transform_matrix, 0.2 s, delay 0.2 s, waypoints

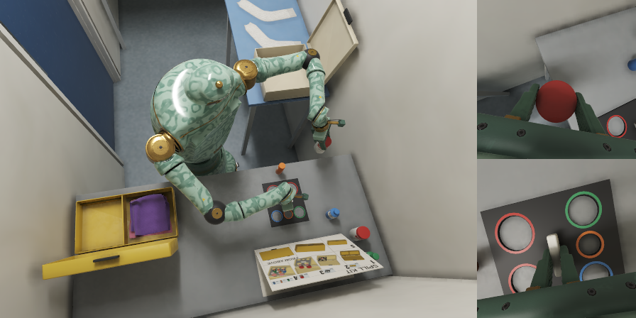R 573 29 26, 16 21 -96, 79 -61 0, 13. L 533 335 164, 47 16 -87, 31 -95 0, 55. Base. Camera 531 -399 1304, -20 32 -93, 75 66 7
right matrix: 0.591 0.790 0.162 0.573 0.762 -0.613 0.207 0.029 0.263 0.001 -0.965 0.026; gripper: 0.013
left matrix: 0.826 0.311 0.471 0.533 0.269 -0.950 0.157 0.335 0.496 -0.003 -0.868 0.164; gripper: 0.055
base: 0.000 0.000 0.000

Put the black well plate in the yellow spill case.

right matrix: 0.585 0.795 0.158 0.573 0.767 -0.606 0.209 0.029 0.263 -0.001 -0.965 0.031; gripper: 0.000
left matrix: 0.823 0.320 0.470 0.532 0.277 -0.947 0.161 0.335 0.497 -0.002 -0.868 0.164; gripper: 0.045
base: 0.000 0.000 0.001
